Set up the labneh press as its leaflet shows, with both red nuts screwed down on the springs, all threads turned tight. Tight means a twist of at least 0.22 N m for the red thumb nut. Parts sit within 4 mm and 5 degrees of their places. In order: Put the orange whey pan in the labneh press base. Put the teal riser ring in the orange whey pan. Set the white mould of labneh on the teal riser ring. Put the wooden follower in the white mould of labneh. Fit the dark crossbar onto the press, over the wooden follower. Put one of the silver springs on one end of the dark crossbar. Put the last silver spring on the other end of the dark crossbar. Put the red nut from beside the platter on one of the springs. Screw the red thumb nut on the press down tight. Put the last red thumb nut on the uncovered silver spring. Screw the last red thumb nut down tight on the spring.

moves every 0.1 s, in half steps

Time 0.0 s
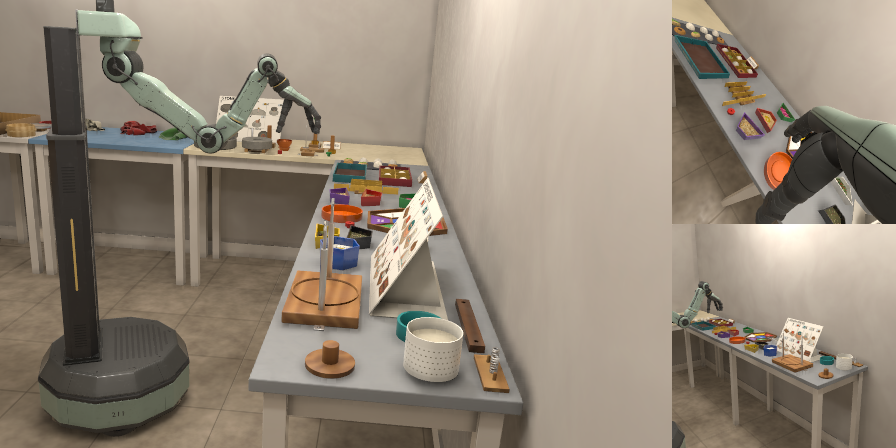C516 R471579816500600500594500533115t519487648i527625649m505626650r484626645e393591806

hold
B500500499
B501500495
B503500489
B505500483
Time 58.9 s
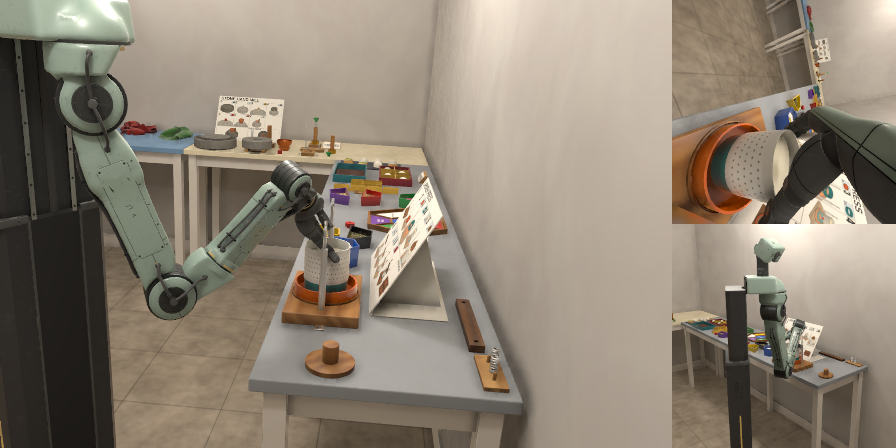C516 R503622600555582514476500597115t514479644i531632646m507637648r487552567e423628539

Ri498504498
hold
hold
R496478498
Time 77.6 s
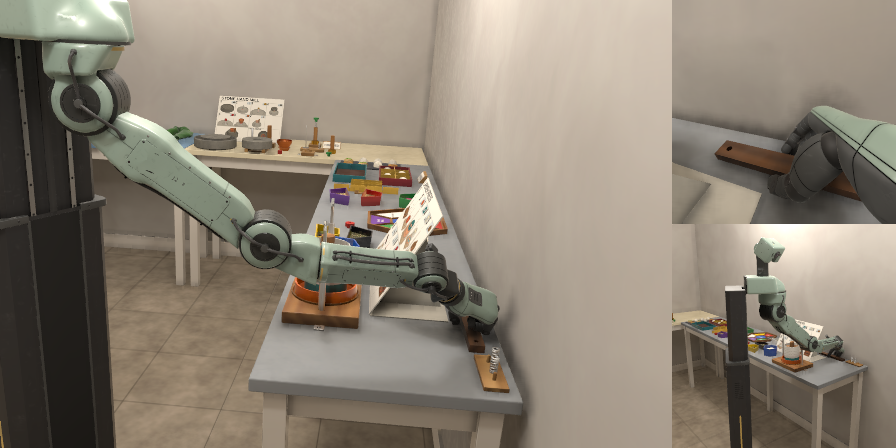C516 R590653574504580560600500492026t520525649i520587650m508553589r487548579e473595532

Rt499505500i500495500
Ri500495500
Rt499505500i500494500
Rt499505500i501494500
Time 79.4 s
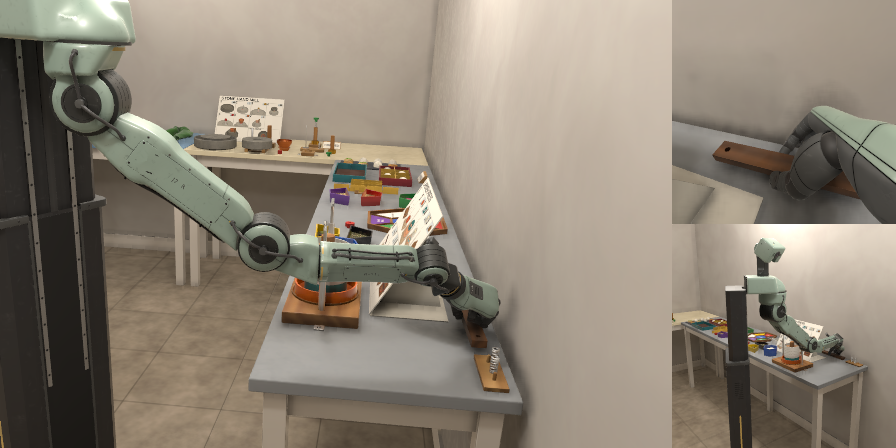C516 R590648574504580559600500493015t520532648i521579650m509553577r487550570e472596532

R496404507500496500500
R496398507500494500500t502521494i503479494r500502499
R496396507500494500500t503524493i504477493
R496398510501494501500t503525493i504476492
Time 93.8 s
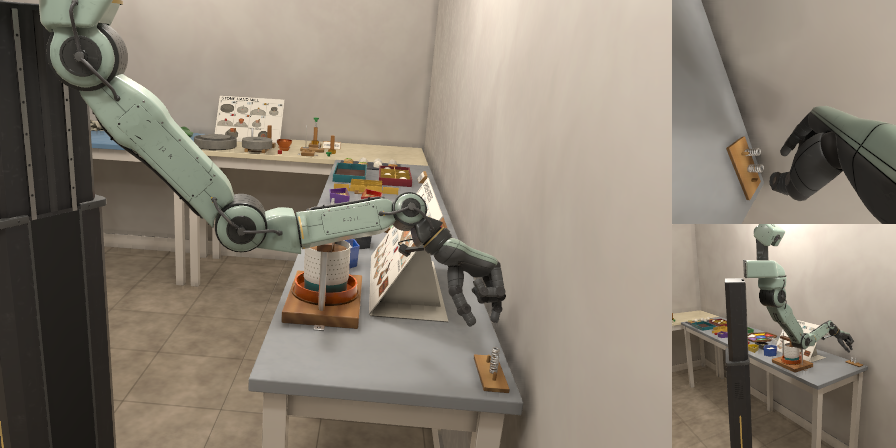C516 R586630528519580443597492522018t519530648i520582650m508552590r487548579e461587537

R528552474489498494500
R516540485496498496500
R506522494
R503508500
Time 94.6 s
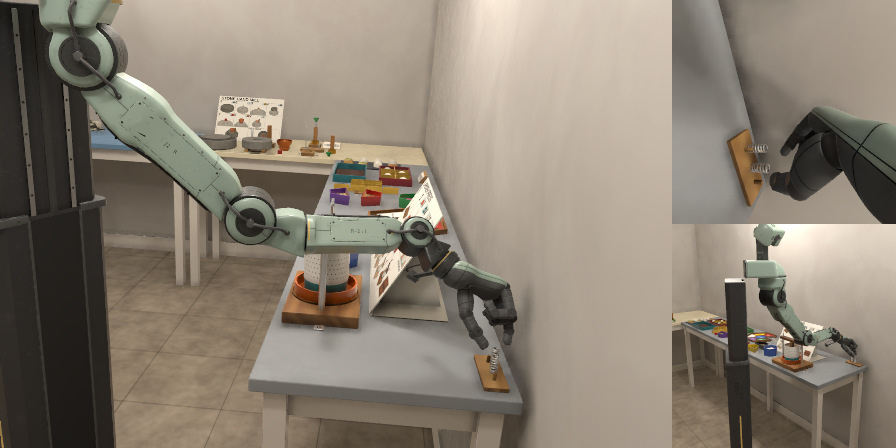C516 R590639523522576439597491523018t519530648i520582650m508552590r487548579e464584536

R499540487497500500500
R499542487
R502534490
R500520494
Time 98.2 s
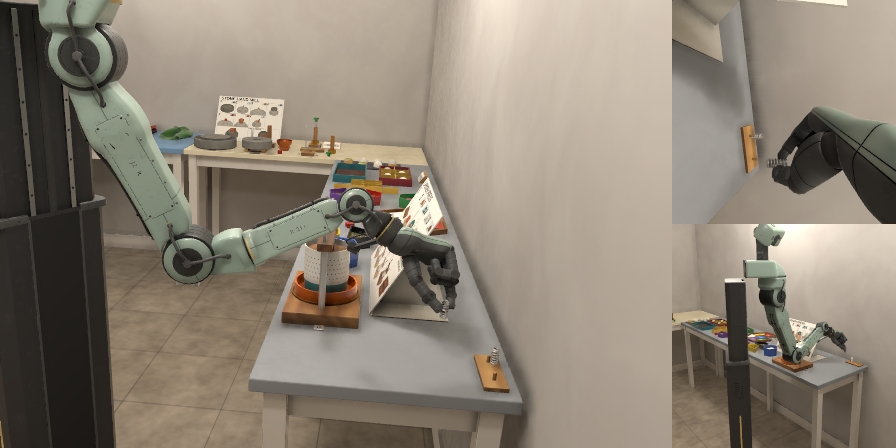C516 R561619527535576445589491544003t520541648i522572650m508554575r487552568e435605532

R432440551499494501500
R434440552499496501500
R432440553500498503500
R431444555501498501500
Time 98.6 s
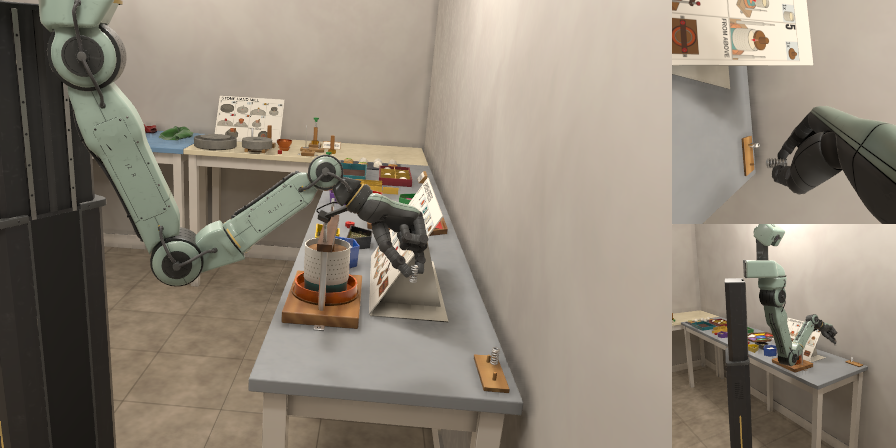C516 R545606539537575446587491548003t520541648i522572650m508554575r487552568e428607535

R431446555
R429448556499500501500
R429450559
R431452560500502503500
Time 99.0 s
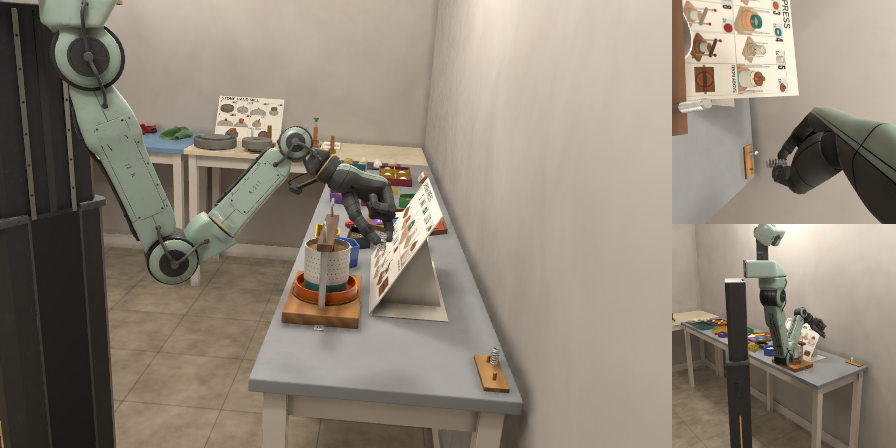C516 R529594551539575447586491549003t520541648i522572650m508554575r487552568e424608539

R429456562500506503500
R428458563
R426464565501506501500
R423472565501508501500
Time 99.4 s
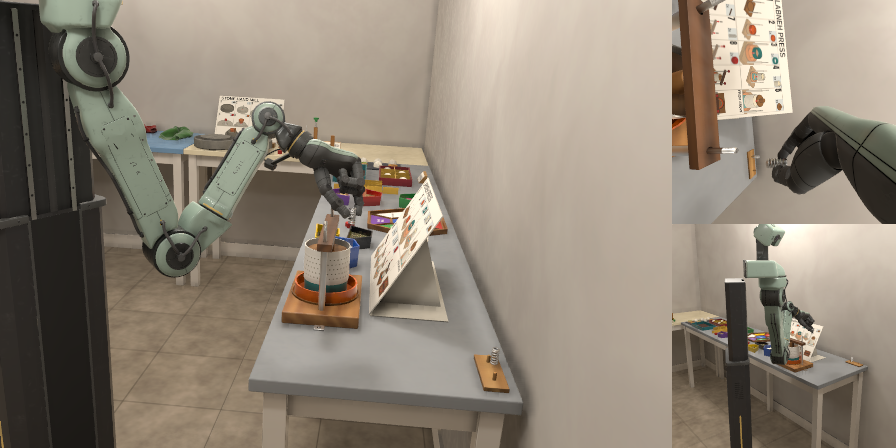C516 R513585565537576446588491547003t520541648i522572650m508554575r487552568e422607547

R436490555
R454512541499506501500
R474518525
R490510510t502509498i501489497
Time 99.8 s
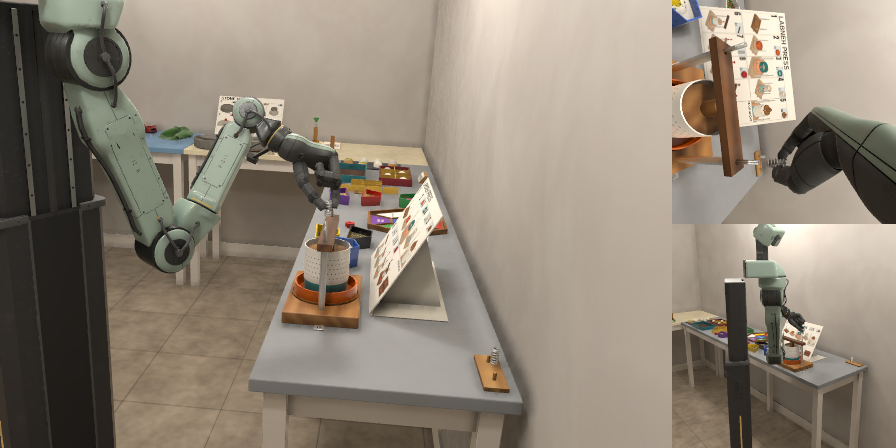C516 R502585574535575444590491543003t520541648i522572650m508554575r487552568e417608551

R497504503
hold
hold
hold
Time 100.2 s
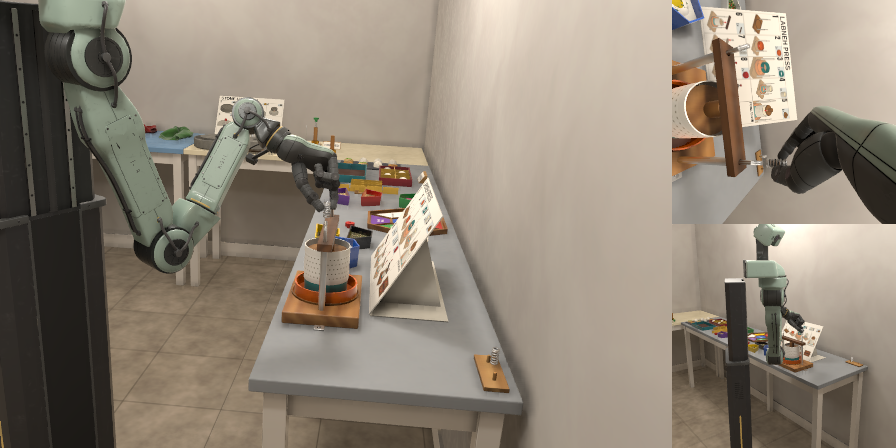C516 R502586575534576444590491543004t520540649i522571650m508554575r487552568e417608551

R501502499
R500506497
R500508497
R500510500
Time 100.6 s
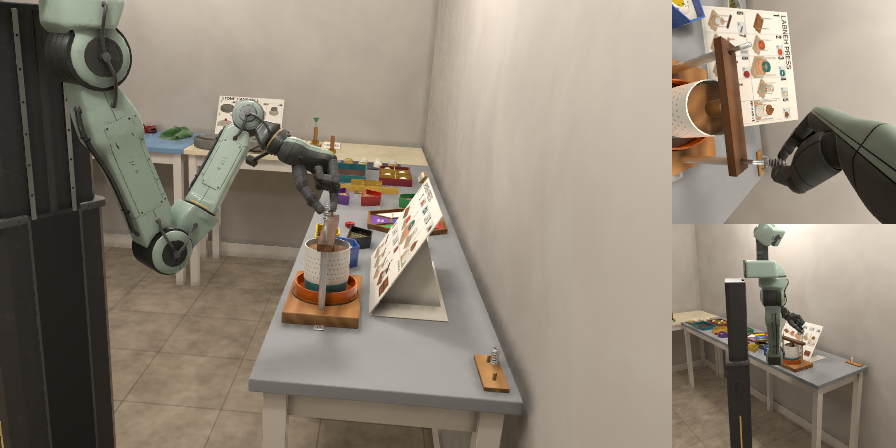C516 R502587574534576444590491543004t521540649i522571650m508554575r487552568e417608550

R500510500
R500510500
R500512500
R499512499
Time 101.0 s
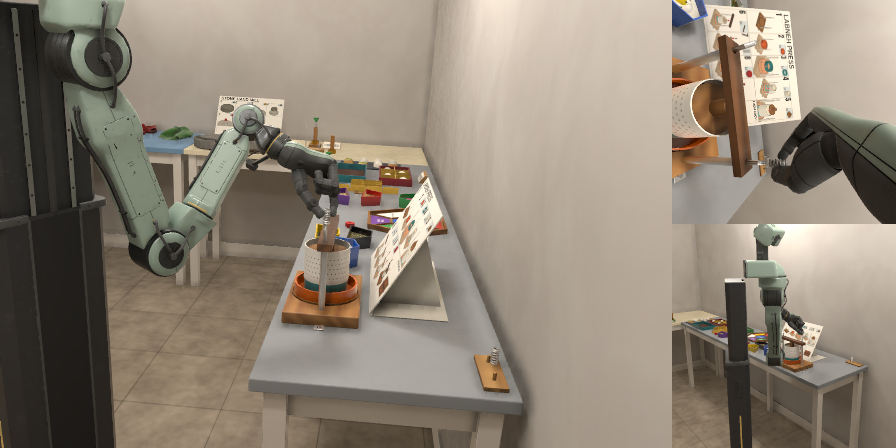C516 R502590574534576444590491543004t521540649i522571650m508554575r487552568e415609549

hold
R500502500
hold
hold
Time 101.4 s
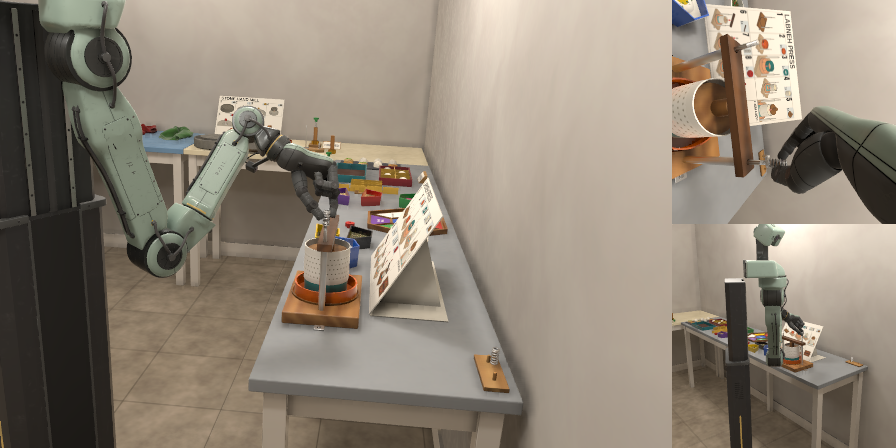C516 R502591574534576444590491543004t521540649i522571650m508554575r487552568e414609548

R500512500
R500526500
R499534499
R499534499
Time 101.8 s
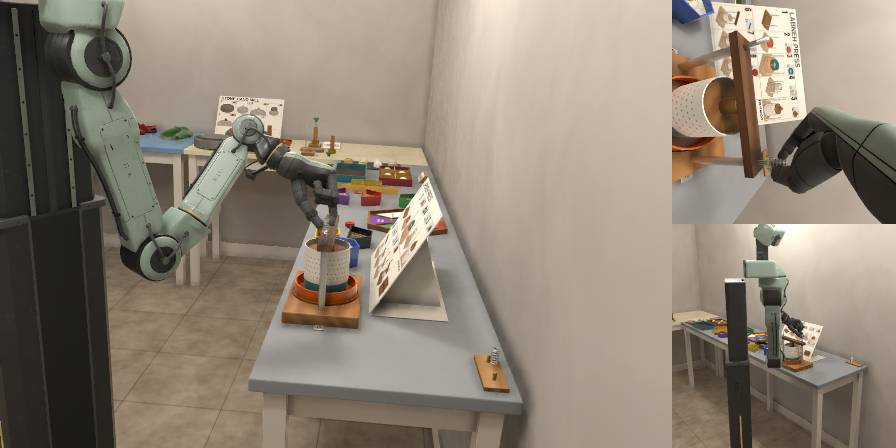C516 R501596574534576444590492543004t521540649i522571650m508554575r487552568e412610545

R500532500
R501528499
R501516499
hold
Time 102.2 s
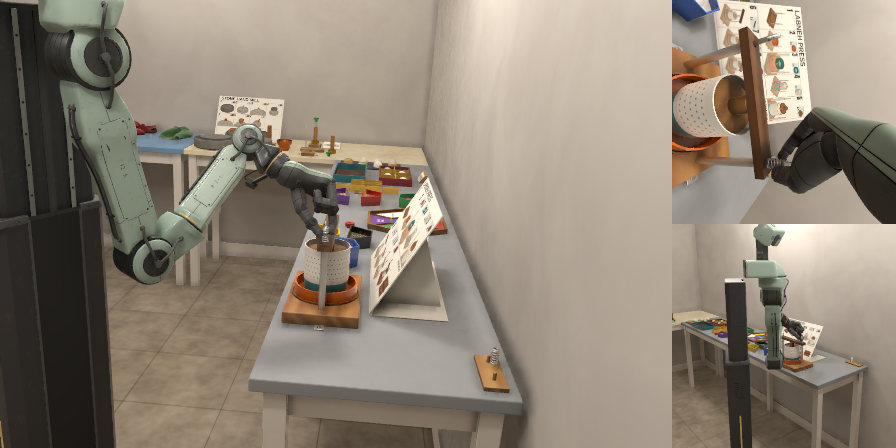C516 R502601574534575444590491543004t520540649i522571650m508554575r487552568e409611543

hold
hold
R499510499
R500516500
R501514499
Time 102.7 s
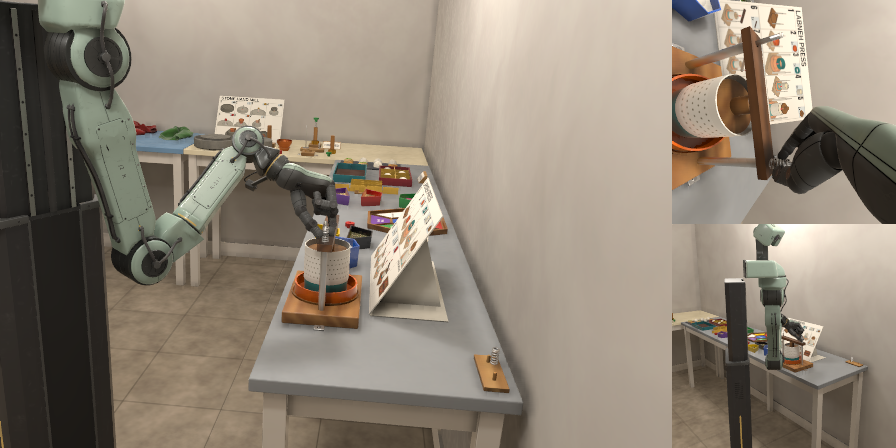C516 R501602575534575444590491543003t519540648i521571650m508554575r487552568e409611542

hold
hold
R501502499t502505499i501495499
R500500500t501500500i500500501
R500500500t500499500i500501500
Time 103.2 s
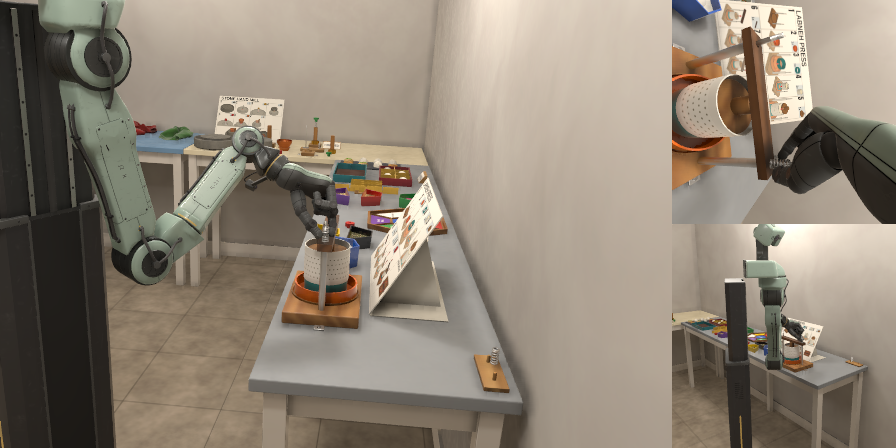C516 R501602575534576444590491543005t519540649i521573651m508554575r487552568e409611542

hold
Rt500499500i500501499
Rt500499500
Rt500495500i499505500m500500501r500500501
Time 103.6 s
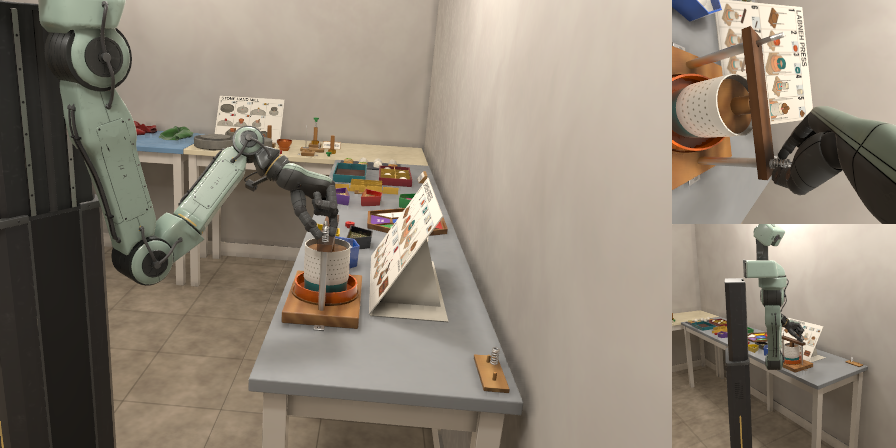C516 R502602575534576444590491543007t518538649i521574650m508554575r487552568e409611542

Rt501494500i499506500m500500502r500498505
Rt501496500m500499508r500499506
Rt501501500i499500500m500497508r500499506
R503486492t500499500i499502500m500499509r500499506
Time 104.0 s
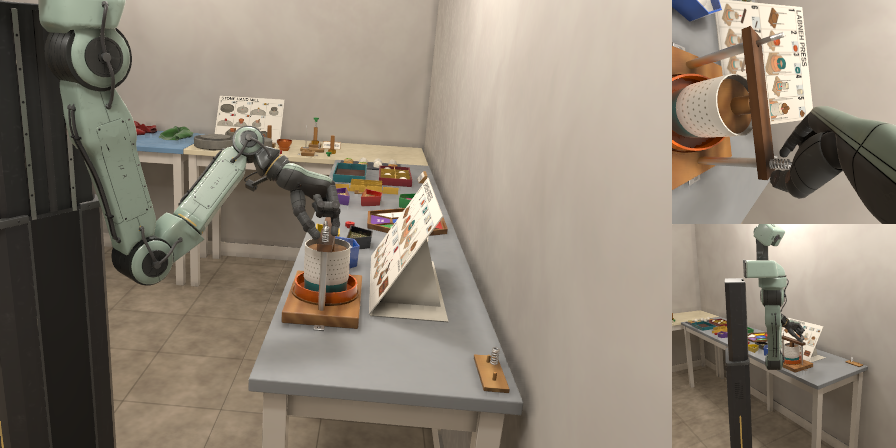C516 R502602574534576444590491543012t519534649i520579650m508552583r487551574e409611542

R508468479501498499500t500497500i499503500m500501505r500498505
R521470461501494499500i500503500m500502504r500498504
R537484440499490499500m500500503
R555506434497488500500m499500502
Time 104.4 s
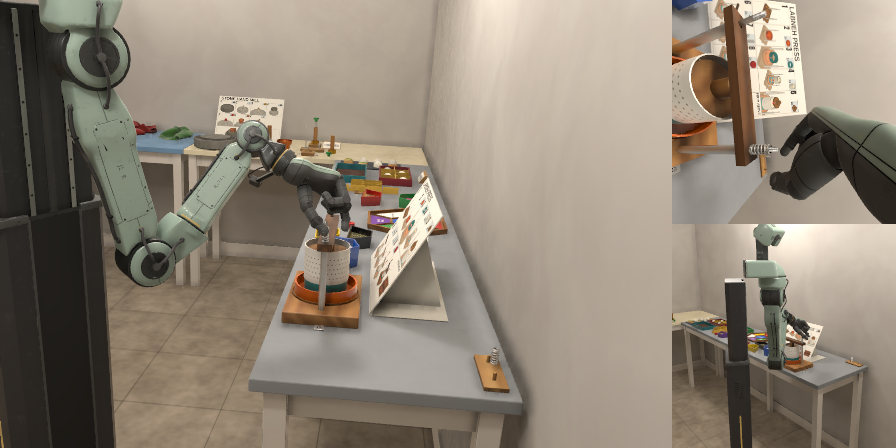C516 R508597564538575446587491548018t519531649i520582650m508552588r487548579e410611540

R569524440500488500500m499500502
R579536450500488500500
R583540457499486499500m500500501
R583542460500486497500
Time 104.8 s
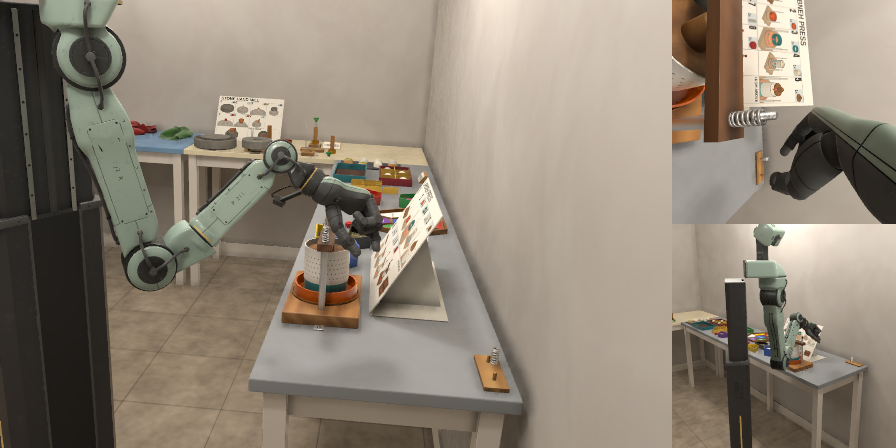C516 R526605553542575449582492557018t519531649i520582650m508553590r487548579e414611536

R584542461500488497500
R587540464499490499500
R590540467499490499500
R590540470501492499500
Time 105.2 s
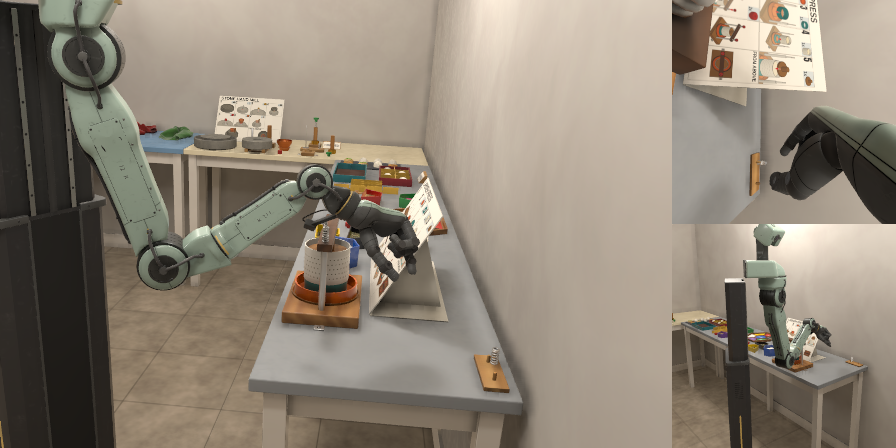C516 R546614545546575452578492562018t519531649i520582650m508552590r487548579e422609534

R590538470501492499500
R591536471500492497500
R591536474500494497500
R591538474501494499500
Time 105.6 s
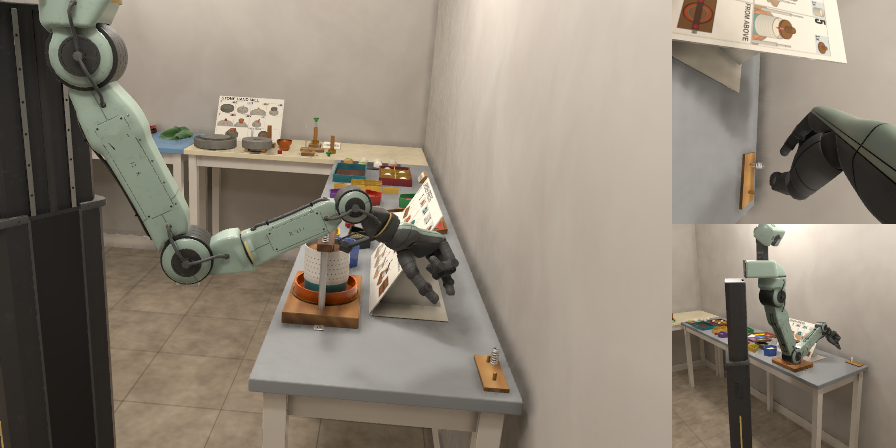C516 R566622539548575455575492566018t519531649i520582650m508552590r487548579e435605532

R591540474
R585542477500496497500
R578546478499494499500
R566548482
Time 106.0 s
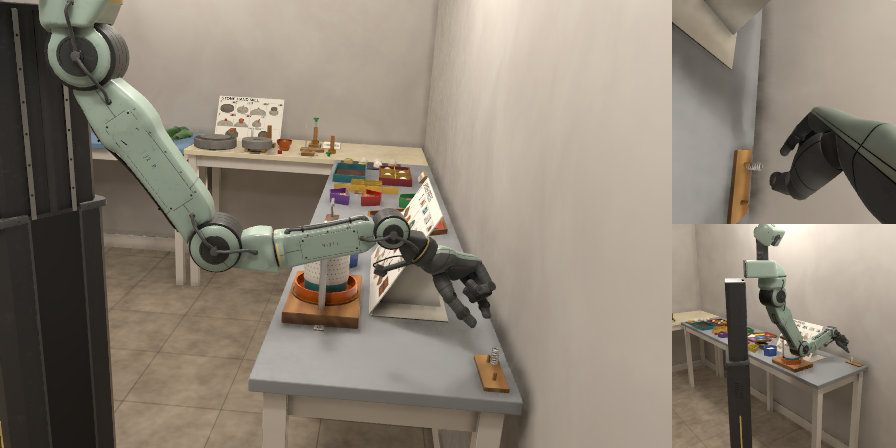C516 R585632533550575456573492568018t519531649i520582650m508552590r487548579e449597530

R549546484
R527536491501498499500
R511520497
R504508502
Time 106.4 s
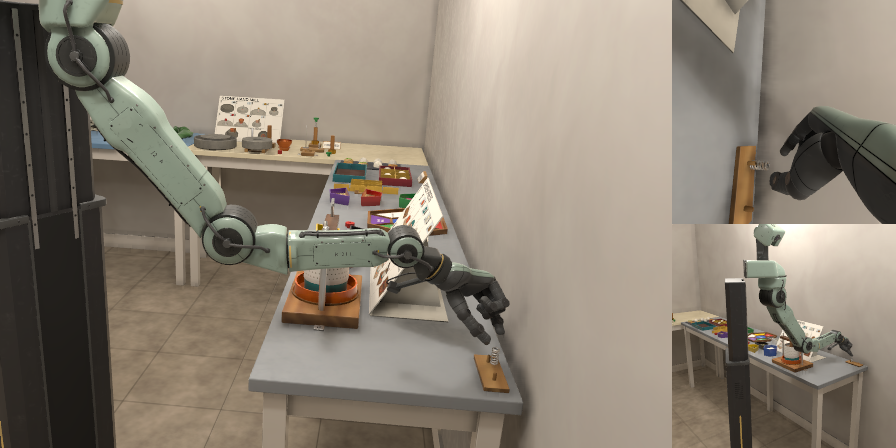C516 R590638531550575457572491568018t519531649i520582650m508552590r487548579e456592529

hold
hold
hold
hold
R504520496
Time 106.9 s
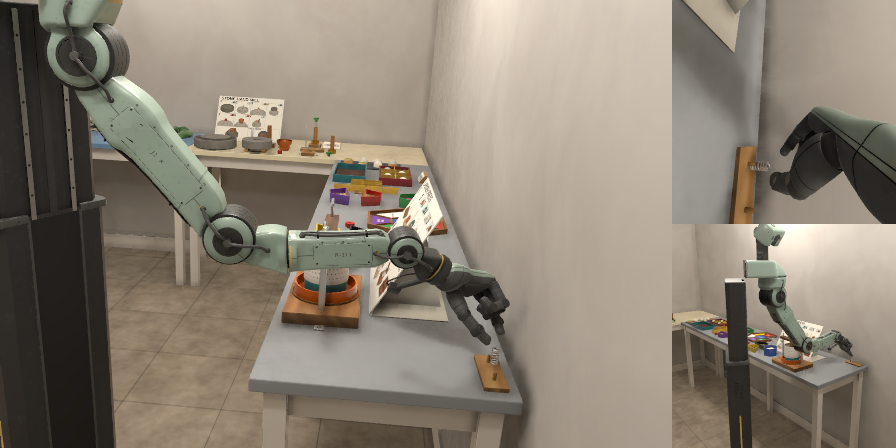C516 R591639531551575457572491569018t519531649i520582650m508552590r487548579e456592529

R509538492
R512542492
R510534493
R504520496
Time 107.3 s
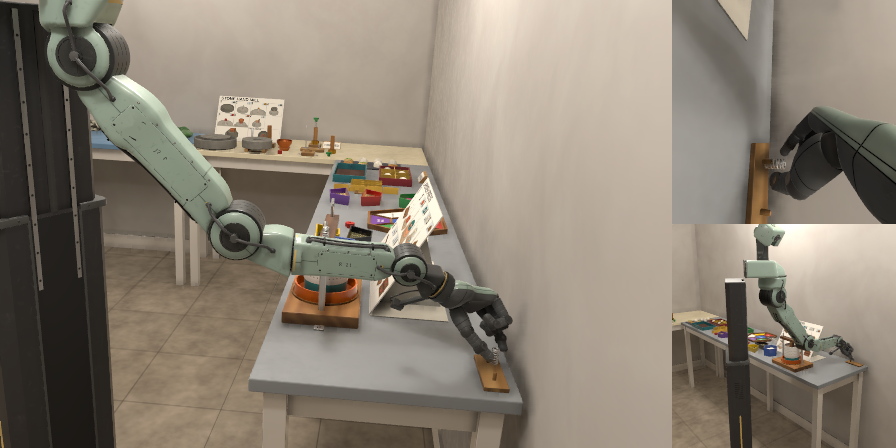C516 R593648529550575456572491569018t519531649i520582650m508552590r487548579e459589528

hold
hold
hold
hold
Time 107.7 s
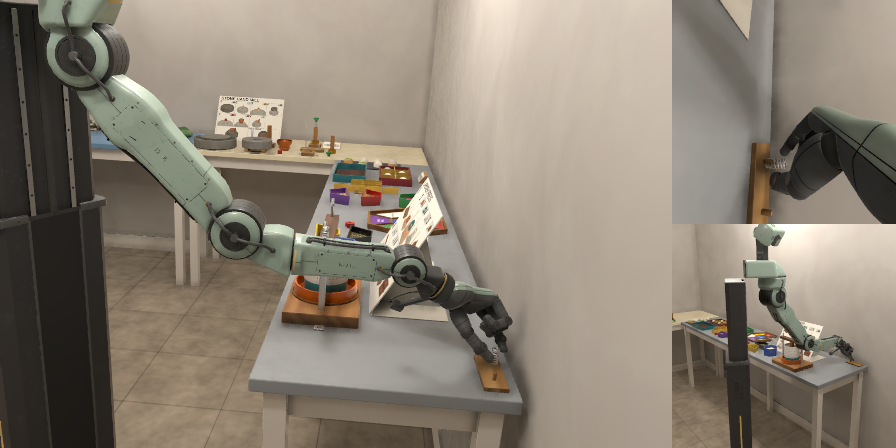C516 R593648529550575457572491569018t519531649i520582650m508552590r487548579e460589528

Rt500504500i500495500
Rt500505500i500493500
Ri500493500
Rt500504500i501493500
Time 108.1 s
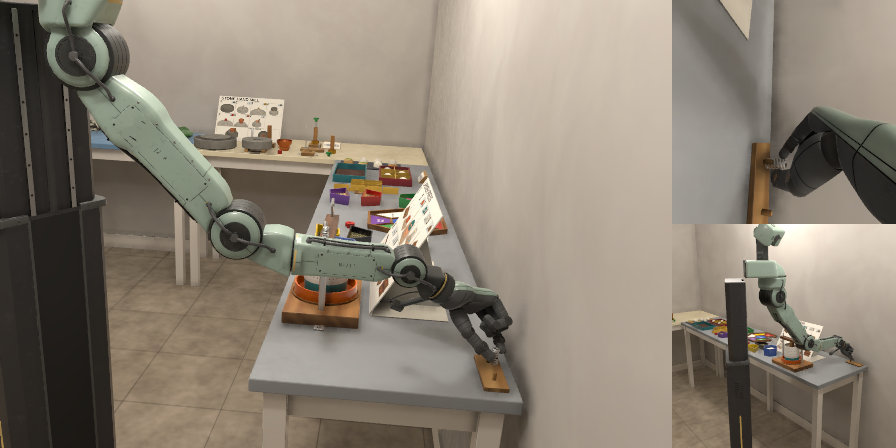C516 R593648529550575457572491569010t519535649i521575651m508552590r487548579e460589528

Rt500504500i501493500
Rt500504500i501493500
Rt500504500
Rt501503499i501495498m500500499
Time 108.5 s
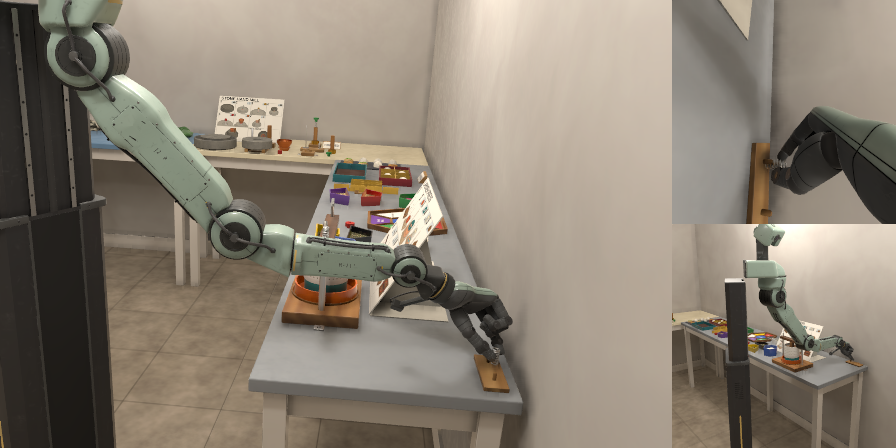C516 R593647529550575457572491569005t519537649i521571651m508552590r487548579e460589528

Rt501508498i501492497m500500497r500500497
Rt502511496i502489495m500500496r500500496
Rt501511497m500500496
Rt501512497i502489497m500500496r500500497
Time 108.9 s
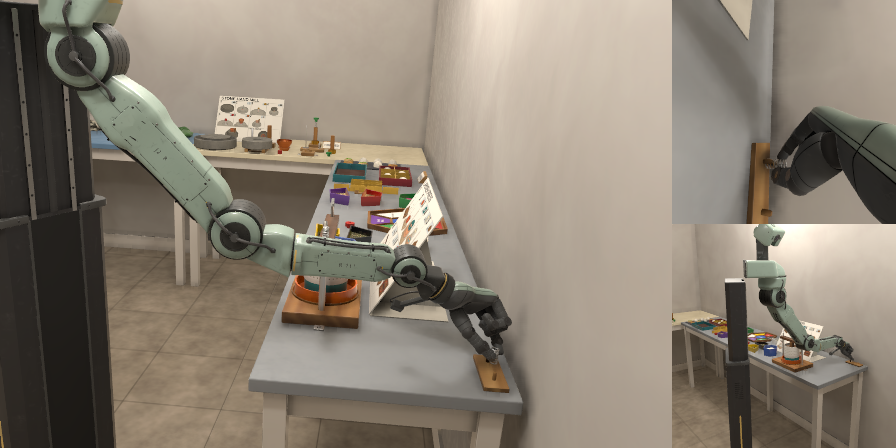C516 R593648529550575457572491569004t519538648i522569650m508553585r487548576e460589528

Rm500500496r500500497
Rm500500496r500500497
Rm500500496r500501497
R496486504500498500500m500500496r500501497
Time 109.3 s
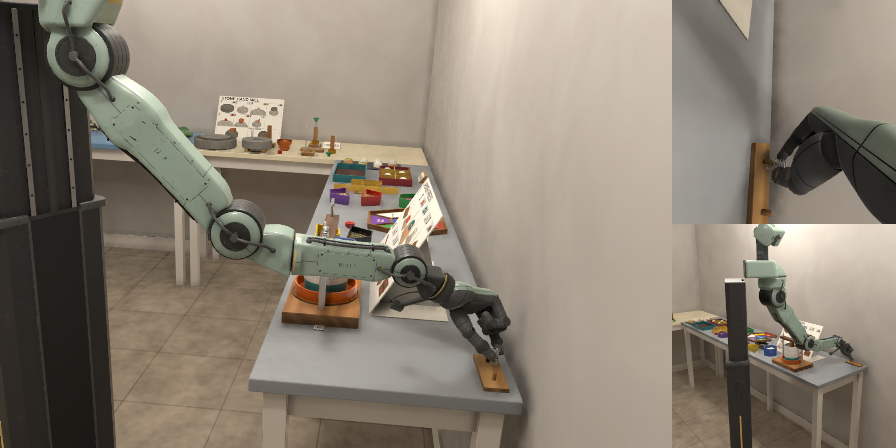C516 R593647529550575457572491569004t519538649i522569651m508553580r487549572e460589528

R487464510500496500500
R473448521500494500500t502512497m500500497r500501497
R458444531500490500500
R449444540500488500500t503511497m500501498r500501498
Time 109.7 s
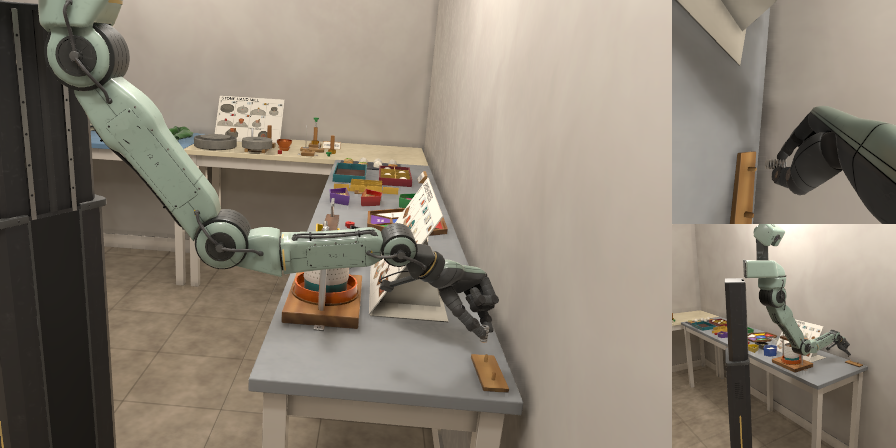C516 R586636535554575460567491573004t519538649i522569651m508553577r487550568e453594529

R441446548500486500500
R435448554499484501500r500502499
R432452556499482501500
R431452558501482501500
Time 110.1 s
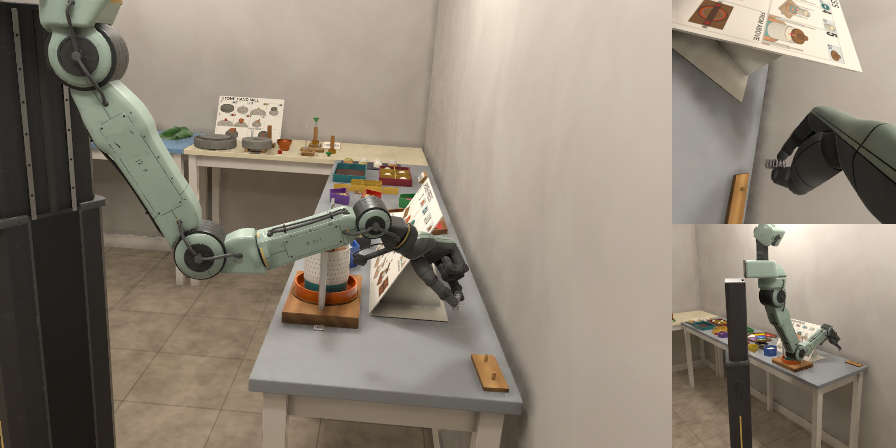C516 R571624547558574467558491581004t520538649i522569651m508554576r487552567e442601531

R432454559501482501500
R432454559500484500500
R432454562499484501500
R435454565500484503500
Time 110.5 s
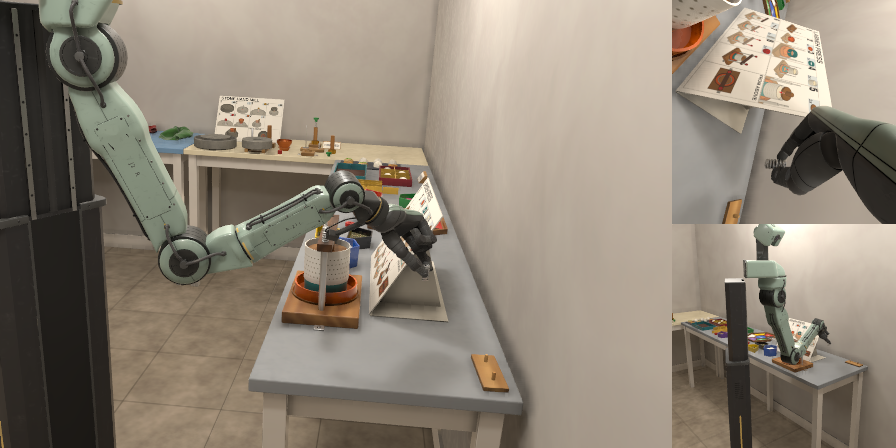C516 R556613561562574475547491588004t520538649i522569651m508554576r487552567e433605533

R438456565501486501500
R439456566500486500500
R439456569499486501500
R440456571500488503500
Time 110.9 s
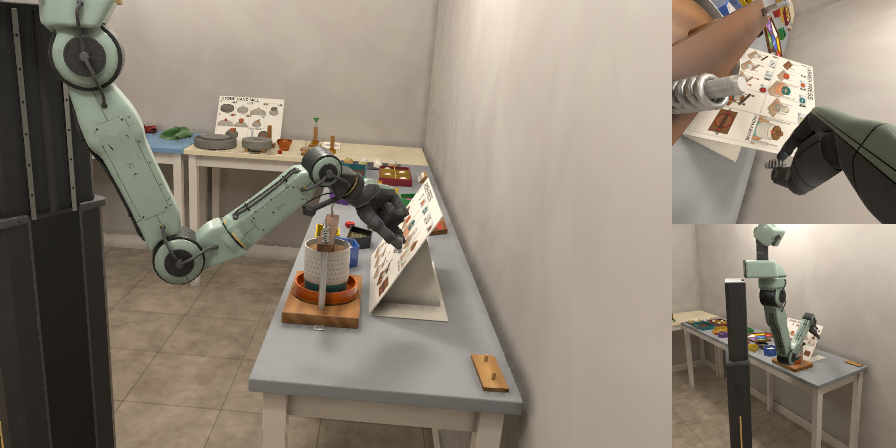C516 R542603576564574481537492592004t520538649i522569651m508554576r487552567e428607536

R442456572501490501500
R444456575501490501500
R444458575501490501500
R444458575500490500500
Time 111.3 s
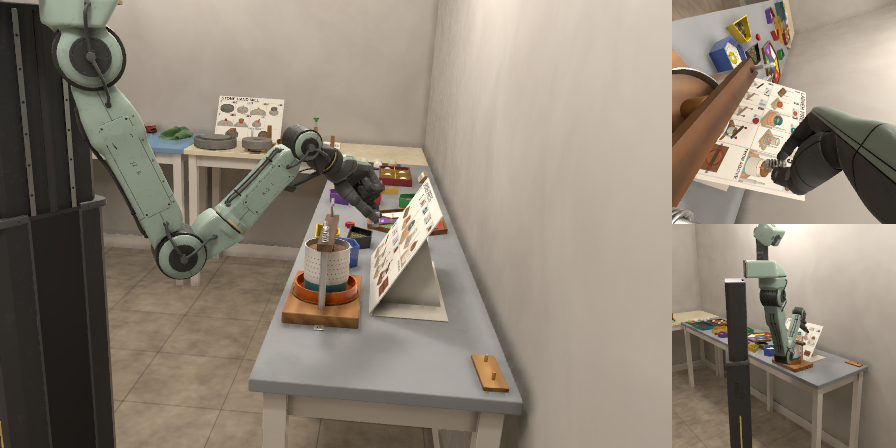C516 R529594593565574486530491595004t520538649i522569651m508554576r487552567e427606542

R444460575500490500500
R444462575501490501500
R443462576501492501500
R443464576499492501500
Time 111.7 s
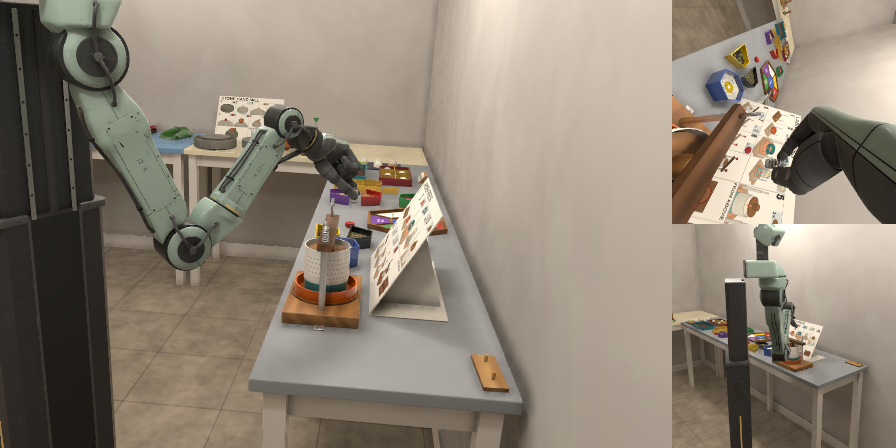C516 R516585610566574491524491597004t520538649i522569651m508554576r487552567e427605550

R443472579499490501500
R446482576501492501500
R459508556501494501500
R474524536
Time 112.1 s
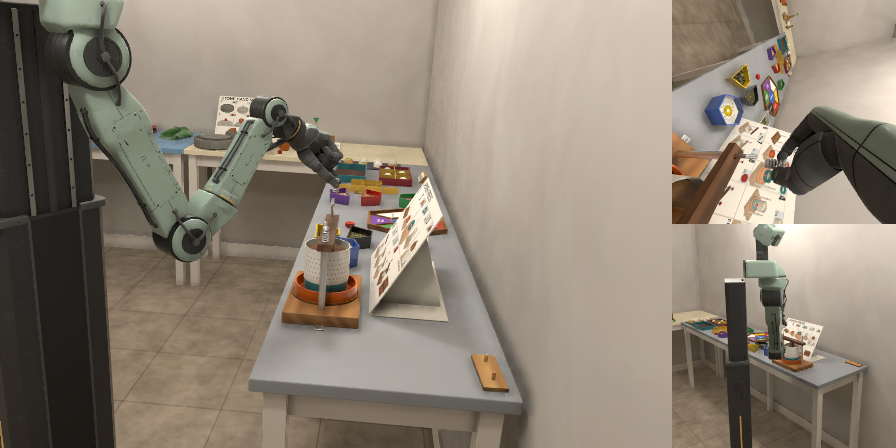C516 R506584625566575494519492598004t520538649i522569651m508554576r487552567e425603557

R487520515501498499500
R496508504
R500502500500498500500
hold
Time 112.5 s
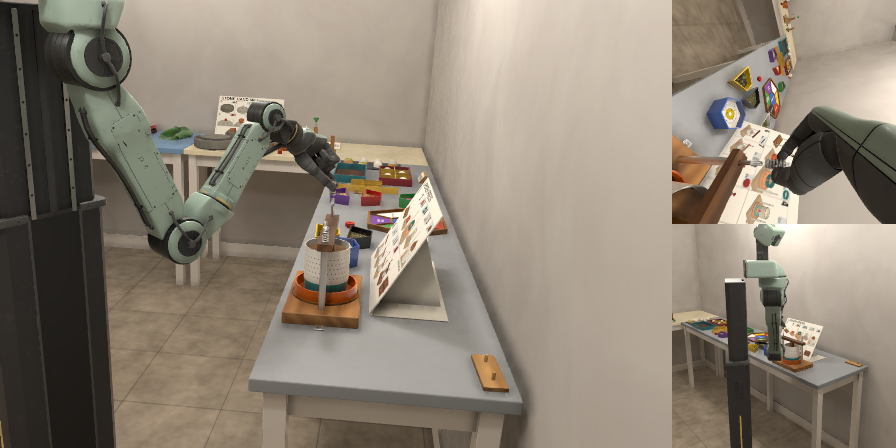C516 R505586626567574495518491598004t520538649i522569651m508554576r487552567e423604556

hold
R500500500
R501502501
R503506503
R501510501
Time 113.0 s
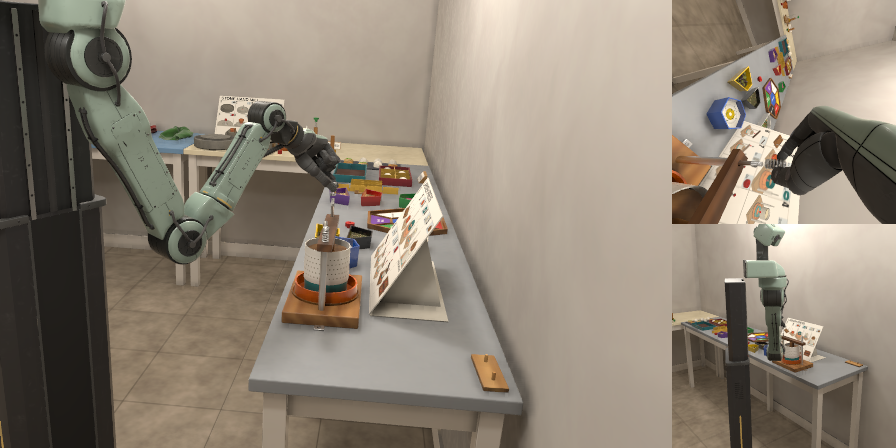C516 R505587627566575495518491598004t520538649i522569651m508554576r487552567e423604556

R500510500t503512497
R500510500
R499510499
R499512499
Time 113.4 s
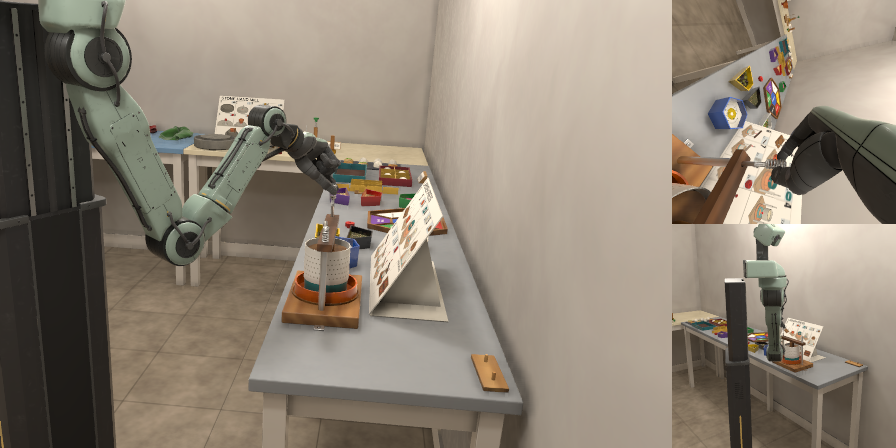C516 R505589627566575495518491598004t520538649i522569651m508554576r487552567e422605555

R500512500
hold
hold
hold
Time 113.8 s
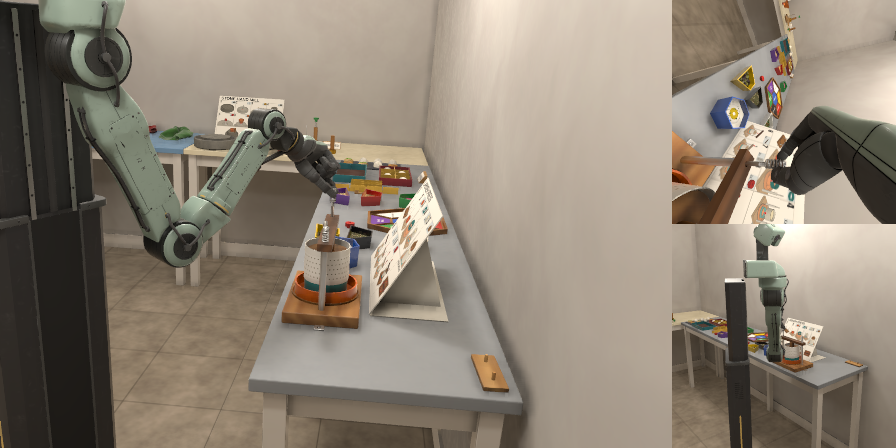C516 R505590627566575495518491598004t520538649i522569651m508554576r487552567e421606555

R500512500
R500528500
R500534500
R500534500
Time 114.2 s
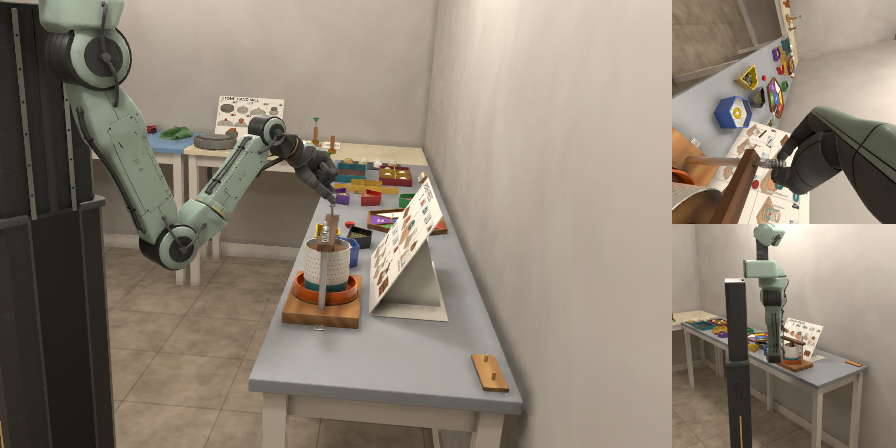C516 R505595627566575495518491598004t520538649i522569651m508554576r487552567e419607552

R500532500
R500526500
R500516500
hold
